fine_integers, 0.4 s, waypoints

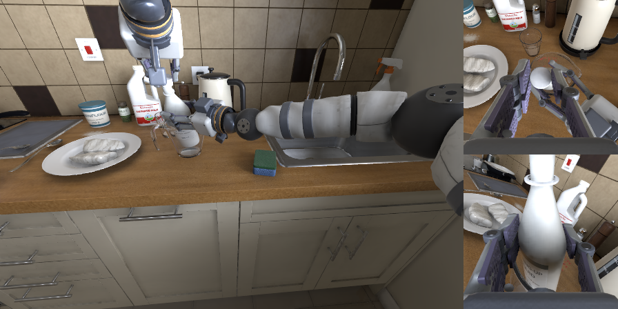R 585 110 163, 60 80 -5, 74 -53 41, 54. L 531 110 265, 80 17 -58, 18 -98 -3, 27. Camera 92 -7 321, 85 -6 -53, -7 -100 0
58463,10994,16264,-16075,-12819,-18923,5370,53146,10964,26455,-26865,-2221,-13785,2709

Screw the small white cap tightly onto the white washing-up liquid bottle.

58426,10991,16329,-16060,-12826,-18937,4435,53283,11628,26126,-27495,-2278,-14099,78
